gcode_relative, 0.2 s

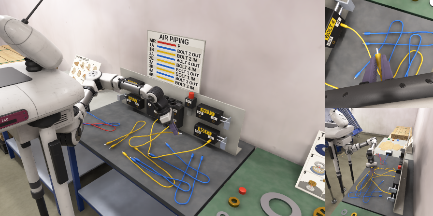R 679 -263 1052, 27 -41 -87, -83 -55 1, 11. Base. Camera -150 -853 1705, 69 57 -46, 65 -76 4

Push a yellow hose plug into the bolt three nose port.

G91 G1 X47.9 Y-22.5 Z3.9 A0.1 B0.1 C16.3 S0.5
